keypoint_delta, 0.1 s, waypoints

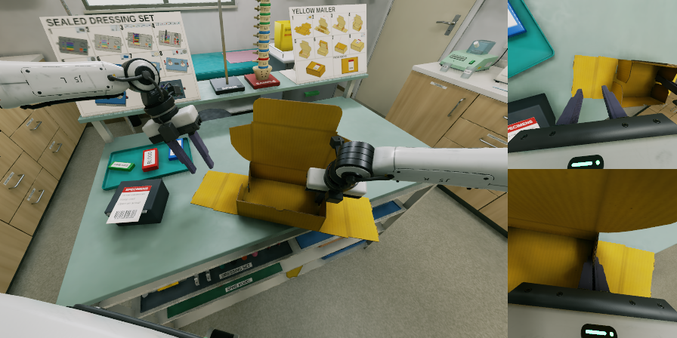R 205 479 340, 7 94 34, 98 0 -20, 2. L -155 386 391, 31 95 -7, 95 -31 6, 47. Base. Camera 497, 0 71 70, 100 0 0

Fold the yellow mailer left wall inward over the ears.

R504514500494499499485501501 L444520510515490499519498488 B500500500
